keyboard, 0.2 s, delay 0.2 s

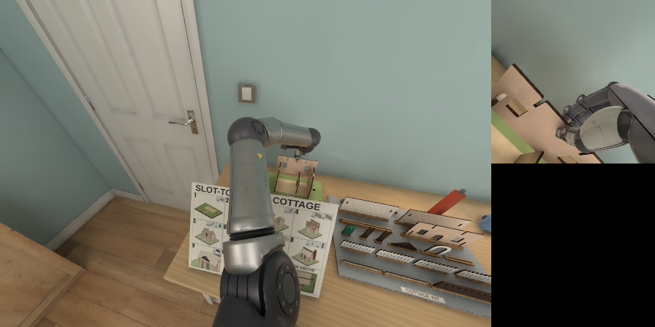R 239 473 595, 1 100 3, 26 -3 97, 0, tips 13 33 104, 20 45 105, 4 45 105, -9 37 47. Base. Head -75 40. Camera 630, 0 64 77, 100 0 0

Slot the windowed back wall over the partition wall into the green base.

> f3 thumb 1 8 -5 index -1 -4 -2 middle 0 -4 -3
